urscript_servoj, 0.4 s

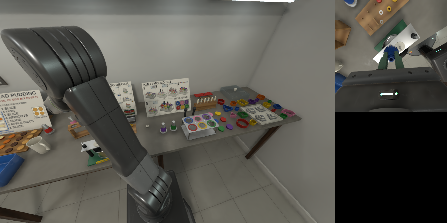R joints -44 25 91 0 63 77, 422 257 194, 0 -1 -100, -54 -84 1, 18. Torso joints 474. Base. Camera -87 -21 685, 74 -20 -65, -27 -96 0
servoj([-0.7651, 0.4443, 1.5940, -0.0031, 1.1069, 1.3419])
rq_move(213)
set_torso([0.474])
set_base([0.000, 0.000, 0.0000])

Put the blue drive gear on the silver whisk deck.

servoj([-0.7644, 0.4517, 1.6019, -0.0030, 1.0900, 1.3414])
rq_move(255)
